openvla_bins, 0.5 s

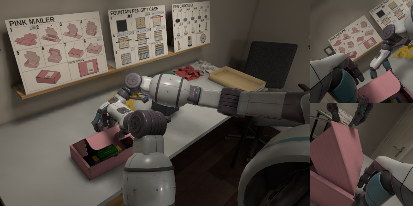R -224 123 1120, -28 89 36, -70 6 -71, 16, tips 21 40 153, 30 76 154, 6 76 154. L -153 93 915, -38 57 73, 56 77 -31, 39, tips 21 -28 153, 30 -88 154, 6 -88 154. Base. Camera 763, 10 -85 -52

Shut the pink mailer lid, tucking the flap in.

128 128 128 128 128 128 33 128 128 128 128 128 128 128 128 128 124 139 133 128 130 129 86 128 129 128 128 128 128 128 128 128 128 128 128
